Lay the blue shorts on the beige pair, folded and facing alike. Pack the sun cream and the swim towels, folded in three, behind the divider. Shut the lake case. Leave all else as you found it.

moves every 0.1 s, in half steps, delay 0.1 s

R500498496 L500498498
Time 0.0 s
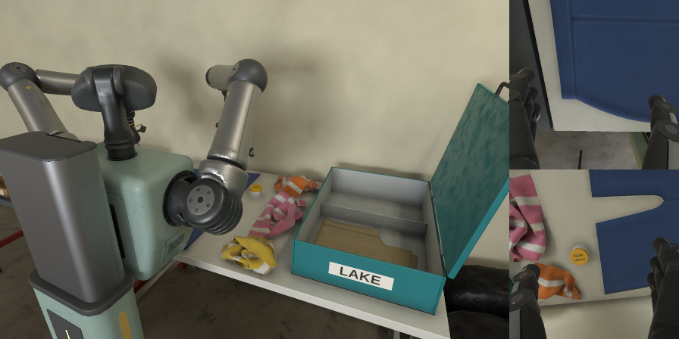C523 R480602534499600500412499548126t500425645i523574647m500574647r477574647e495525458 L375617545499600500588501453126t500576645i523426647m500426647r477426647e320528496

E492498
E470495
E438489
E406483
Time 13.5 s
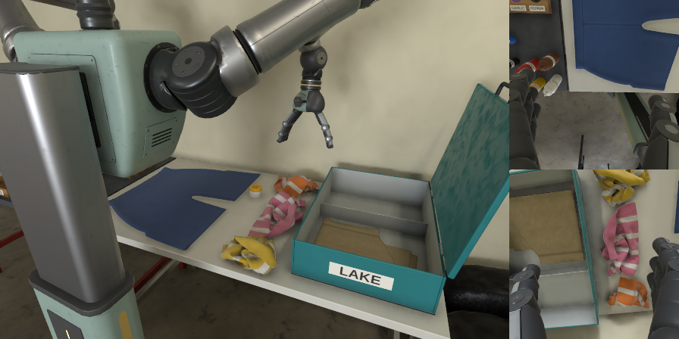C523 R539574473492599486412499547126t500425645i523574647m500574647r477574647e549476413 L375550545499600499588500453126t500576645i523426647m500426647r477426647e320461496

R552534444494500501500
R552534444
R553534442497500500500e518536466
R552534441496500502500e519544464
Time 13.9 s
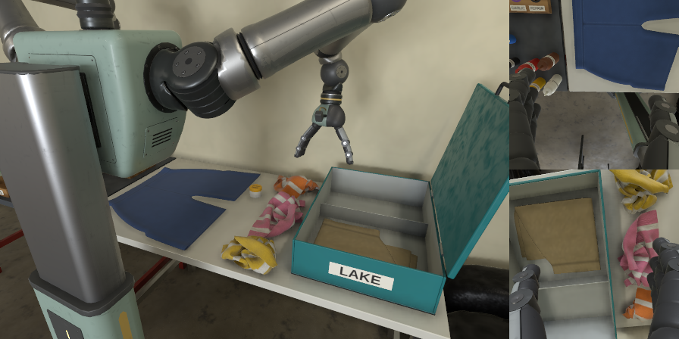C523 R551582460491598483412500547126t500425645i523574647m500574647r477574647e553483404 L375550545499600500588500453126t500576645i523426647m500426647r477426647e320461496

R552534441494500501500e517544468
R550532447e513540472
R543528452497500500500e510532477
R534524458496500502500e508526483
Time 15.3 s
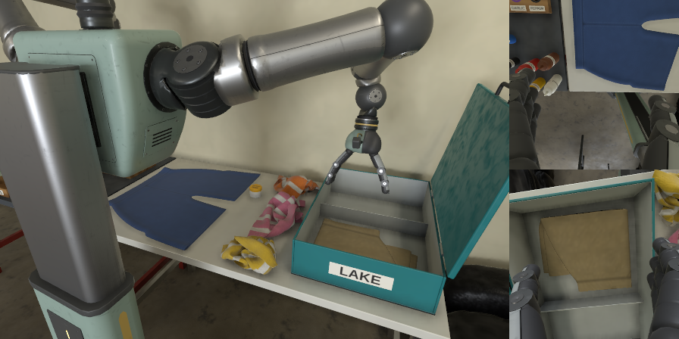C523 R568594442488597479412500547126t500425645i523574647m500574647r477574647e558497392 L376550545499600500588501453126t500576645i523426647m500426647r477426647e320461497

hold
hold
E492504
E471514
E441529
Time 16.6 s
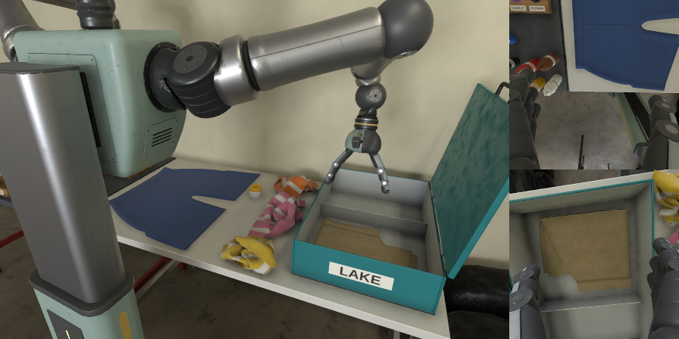C523 R568594442488597479412500547126t500425645i523574647m500574647r477574647e558497392 L376550545499600500588501453126t500576645i523426647m500426647r477426647e320461497

E447526
hold
hold
hold
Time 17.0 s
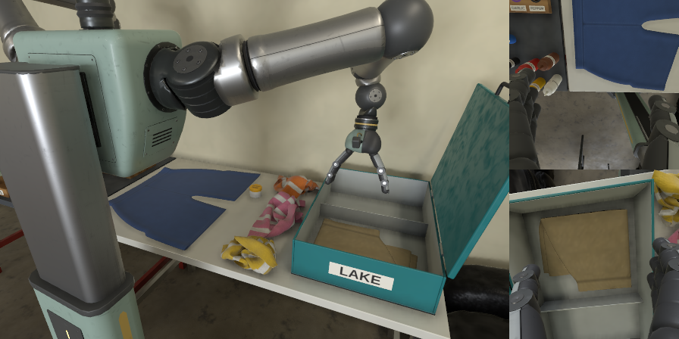C523 R568594442488597479412500547126t500425645i523574647m500574647r477574647e558497392 L376550545499600500588501453126t500576645i523426647m500426647r477426647e320461497

hold
hold
hold
R484504512500490500500t500501500i500499500m500499500r500499500
R469508529503480500500t500505500i500495500m500495500r500495500
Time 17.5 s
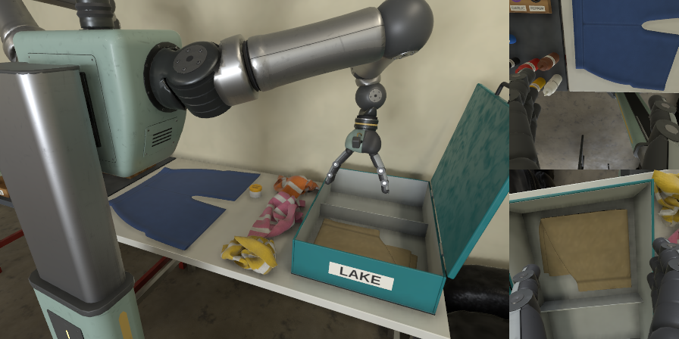C523 R568594442488597479412499547126t500425645i523574647m500574647r477574647e558497392 L376550545499600500588501453126t500576645i523426647m500426647r477426647e320461497

R458510543506474501500t500508500i500492500m500492500r500492500
R453512550506470501500t500510500i500490500m500490500r500490500
R450514552506468501500t500510500i500490500m500490500r500490500
R448516556507466502500t500508500i500490500m500490500r500490500
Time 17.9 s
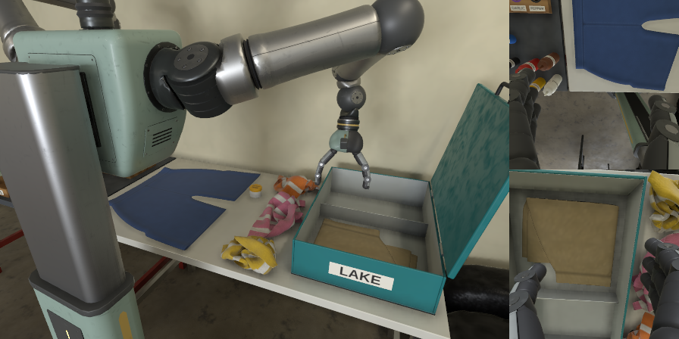C523 R559597452493598480404498527112t500434646i523564647m500564647r477564647e558495399 L375550545499600500588501453126t500576645i523426647m500426647r477426647e320461497

R448516556507466502500t500507499i500490499m500490499r500490499e490486561
R446516555505466503500t500506499i500489499m500489499r500489499e493500556
R448514554505466503500t500506500i500489500m500489500r500489500e495514552
R448514554507466502500t500507499i500489500m500489500r500489500
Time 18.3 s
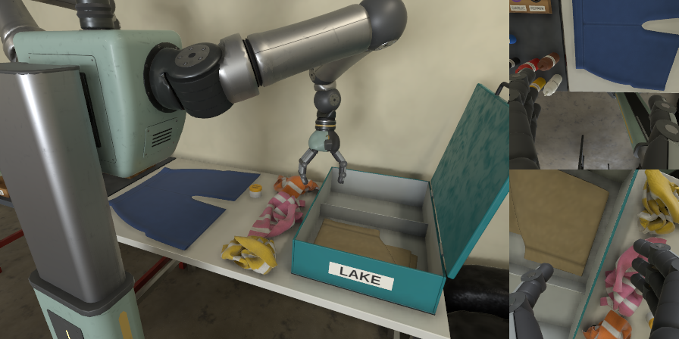C523 R548601465496598482400496501091t500442645i523551646m500551646r477551646e557494412 L375550545499600500588501453126t500576645i523426647m500426647r477426647e320461496

R448514554507466502500t500508499i500489500m500489500r500489500
R448516554507466502500t500509500i500488500m500488500r500488500
R446516555507466502500t500510500i500488500m500488500r500488500e488516555
R448514554507468502500t500510500i500495500m500495500r500495500e486522554
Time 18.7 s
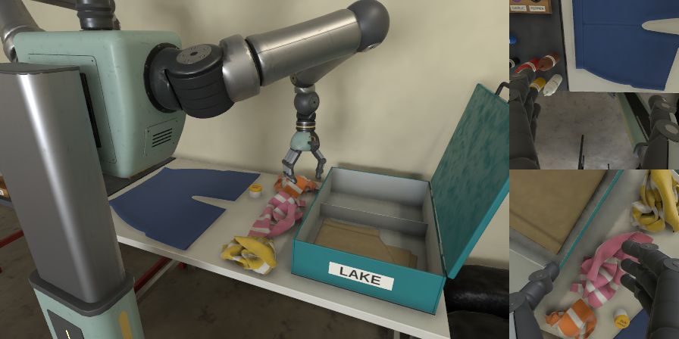C523 R537604477499599486403495475070t500450645i523538646m500538646r477538646e554495424 L375550545499600500588501453126t500576645i523426647m500426647r477426647e320461496

R450516552507468502500t500510500i500495500m500495500r500495500e480514556
R450516552507466502500t500510500i500497500m500497500r500497500
R449514555507466502500t500511500
R448514554507466502500t500505500i500497500m500497500r500497500
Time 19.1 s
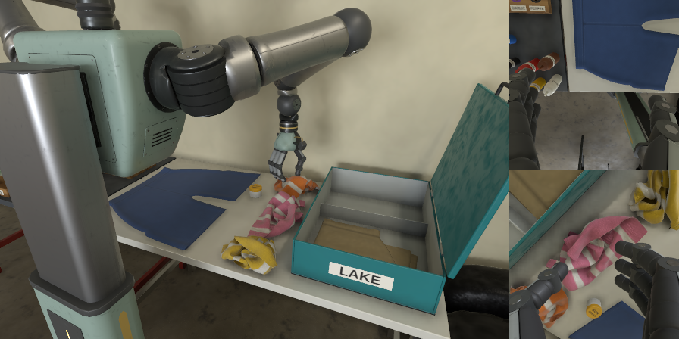C523 R526608490500600490413495450053t500461645i523532647m500532647r477532647e550498436 L375550545499600500588501453126t500576645i523426647m500426647r477426647e320461496

R450514552507466502500t500501500i500499500m500499500r500499500
R450516552507466502500t500502500
R449516555507466502500t500504500i500498500m500498500r500498500
R450516552507466502500t500511498i500495499m500495499r500495499e458504553
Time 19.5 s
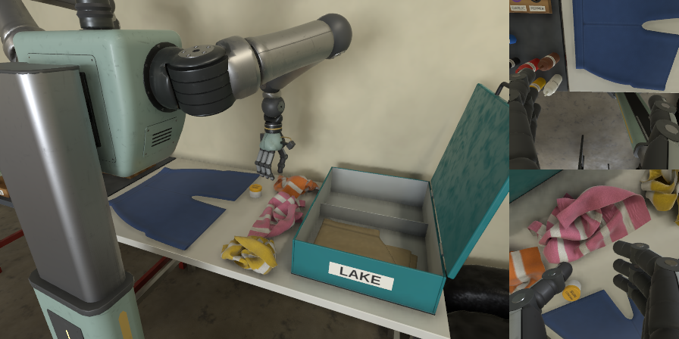C523 R514612502501600495429497429048t500465645i523530647m500530647r477530647e543501448 L375550545499600500588501453126t500576645i523426647m500426647r477426647e320461496

R453514550507470502500t500502500i500501500m500501500r500501500e460502546
R456512545506472501500i500502500m500502500r500502500e464508541
R463510537504476502500
R471508528504480502500
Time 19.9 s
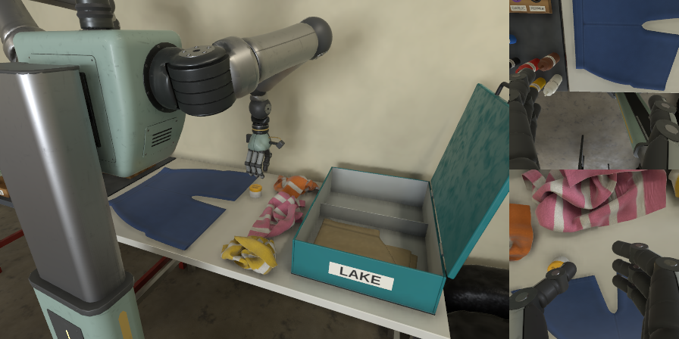C523 R504615513500600499447499415043t500469645i523530646m500530646r477530646e535502459 L375550545499600500588501453126t500576645i523426647m500426647r477426647e320461496

R486504514
hold
hold
hold
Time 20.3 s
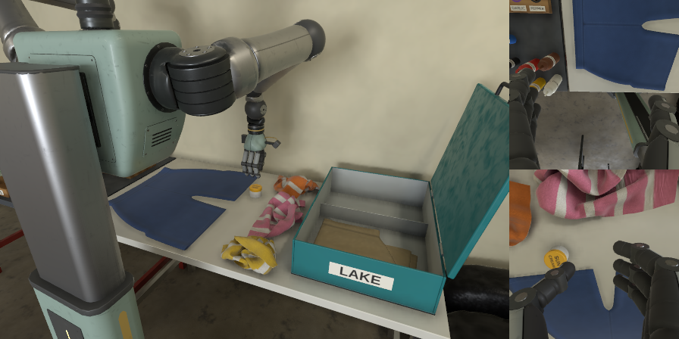C523 R501616517500600500453500412045t500468645i523530646m500530646r477530646e531503462 L375550545499600499588500453126t500576645i523426647m500426647r477426647e320461496

hold
hold
R502498496
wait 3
L500498497
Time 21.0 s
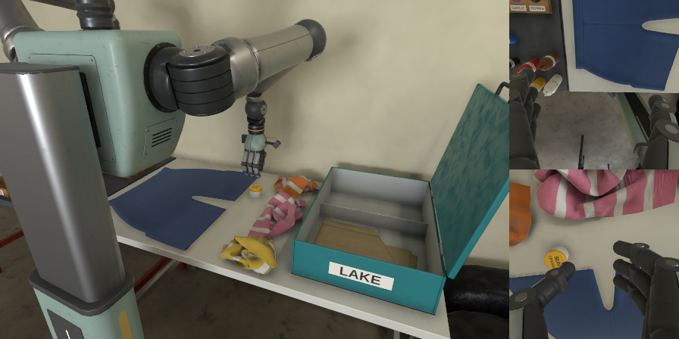C523 R502616516500600500453500412045t500468645i523530646m500530646r477530646e532503462 L375550545499600499588500453126t500576645i523426647m500426647r477426647e320461496

L496500498502496499500
L488500501502490499500
L482502504502486496500
L475504504501480494500e479514493
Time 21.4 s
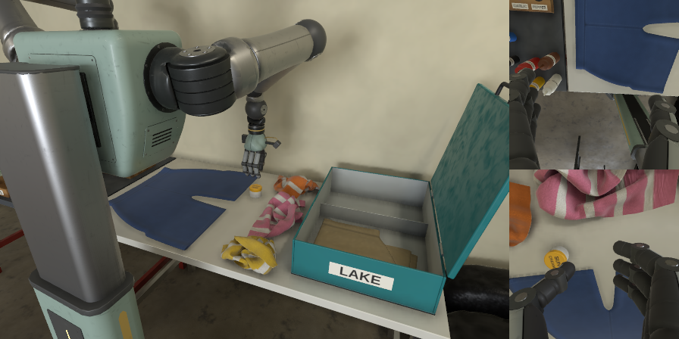C523 R502616516500600500453500412045t500468645i523530646m500530646r477530646e532503462 L373550546500600500591500458126t500576645i523426647m500426647r477426647e318462496

L468508508501474494500e477516490
L463512508502468493500e470524491
L461518508501464492500e463532488
L459526507500460490500e460540488
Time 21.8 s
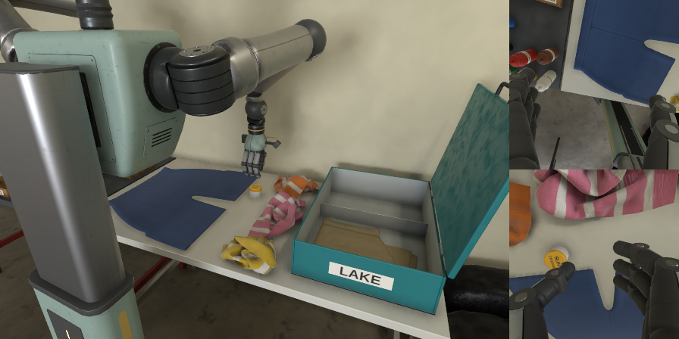C523 R502616517500600500453500412045t500468645i523530646m500530646r477530646e532503462 L366553548506600502597495478126t500576645i523426647m500426647r477426647e312467493

L458534505499456488500e459550489
L462540504496454488500
L470548501493454488500
L478558497492454486500e464570500
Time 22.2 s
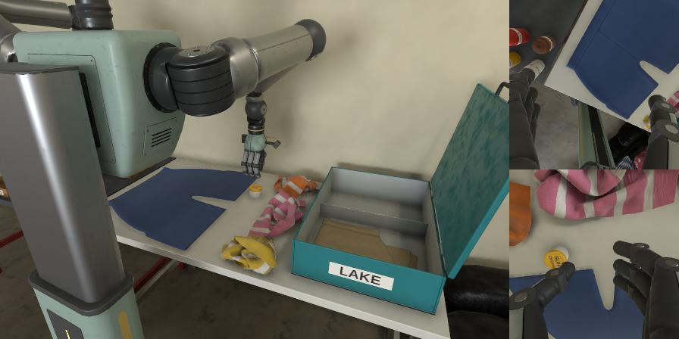C523 R502616516500600500453500412045t500468645i523530646m500530646r477530646e532503462 L357561550515599503598485512126t500576645i523426647m500426647r477426647e302478490

L488566494490454487500e465582504
L501572492486454488500e476584514
L515576490484456490500e483588521
L528576491483462491500e491588527
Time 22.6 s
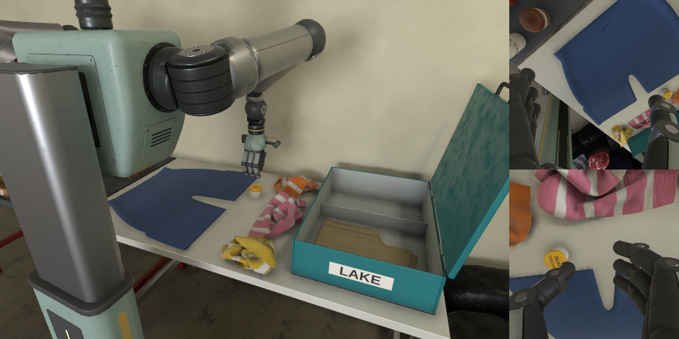C523 R502616516500600500453500412045t500468645i523530646m500530646r477530646e532503462 L356577549524597500586479547126t500576645i523426647m500426647r477426647e295494490

L541576488482464494500e503588536
L554574485482468496500e512584544
L564568485483472498500e523578548
L570562486483476501500e531572552
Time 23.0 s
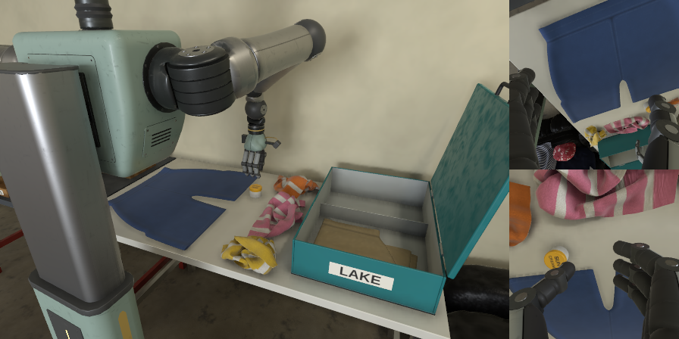C523 R502616517500600500453500412045t500468645i523530646m500530646r477530646e532503462 L366593547530595494569483570126t500576645i523426647m500426647r477426647e295512497

L572558484485480504500e539562556
L571548487489482509500e546550555
L567540488491484512500e554538559
L563532489494488512500e554522556
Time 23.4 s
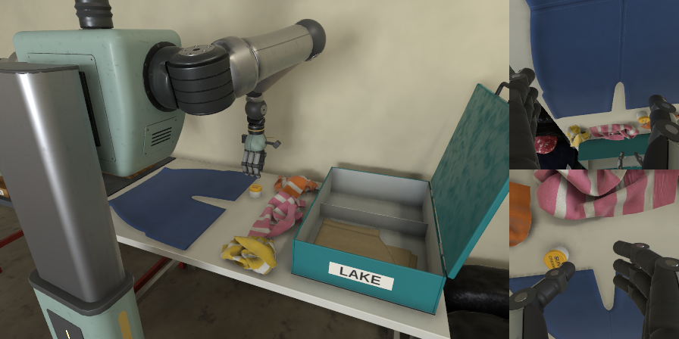C523 R502616517500600500453500412045t500468645i523530646m500530646r477530646e532503462 L381606545527596488558494581126t500576645i523426647m500426647r477426647e303526509

L558526493498490514500e559514556
L550520496502490516500e559504553
L542516498504492515500e557498547
L534512501505492516500e556496542
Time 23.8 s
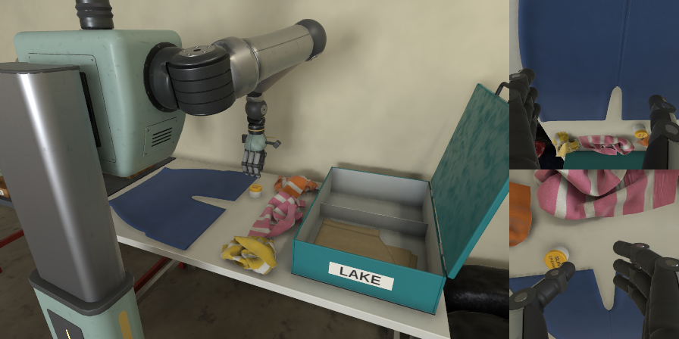C523 R502616517500600500453500412045t500468645i523530646m500530646r477530646e532503462 L393612544517598489551501586126t500576645i523426647m500426647r477426647e315529520

L527508505507494515500e552488538
L521504507508494514500e549482533
L516500508510494513500e545484528
L512498509509496511500e537490522
